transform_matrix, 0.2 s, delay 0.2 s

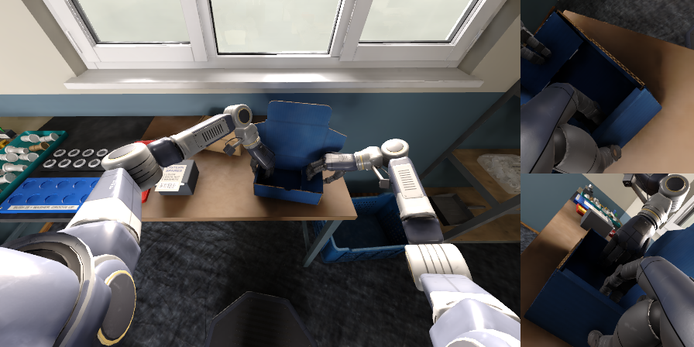R 547 -114 53, -2 45 -89, -3 89 45, 41, tips 15 20 124, 24 76 125, 6 76 124, -10 40 64, -21 39 57. L 547 92 31, 3 16 -99, 22 96 17, 4, tips 14 -35 124, 20 -55 124, 5 -53 123, -10 -44 55, -22 -42 51. Base. Head 10 50. Camera 109 12 576, 63 11 -77, 17 -99 0
right matrix: -0.999 -0.031 -0.018 0.547 -0.036 0.892 0.451 -0.114 0.002 0.452 -0.892 0.053; gripper: 0.041; thumb: 0.015 0.020 0.124; index: 0.024 0.076 0.125; middle: 0.006 0.076 0.124; ring: -0.010 0.040 0.064; little: -0.021 0.039 0.057
left matrix: -0.975 0.221 0.032 0.547 0.223 0.961 0.164 0.092 0.006 0.167 -0.986 0.031; gripper: 0.004; thumb: 0.014 -0.035 0.124; index: 0.020 -0.055 0.124; middle: 0.005 -0.053 0.123; ring: -0.010 -0.044 0.055; little: -0.022 -0.042 0.051
base: 0.000 0.000 0.000
head: 0.173 0.874

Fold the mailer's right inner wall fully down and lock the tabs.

right matrix: -0.995 -0.091 -0.040 0.546 -0.099 0.925 0.368 -0.118 0.004 0.370 -0.929 0.045; gripper: 0.030; thumb: 0.015 0.026 0.124; index: 0.024 0.070 0.124; middle: 0.006 0.070 0.125; ring: -0.010 0.040 0.063
left matrix: -0.976 0.217 0.029 0.547 0.219 0.964 0.148 0.092 0.004 0.151 -0.989 0.029; gripper: 0.000; thumb: 0.011 -0.074 0.102; index: 0.020 -0.039 0.116; middle: 0.005 -0.043 0.118; ring: -0.010 -0.043 0.056
head: 0.171 0.874
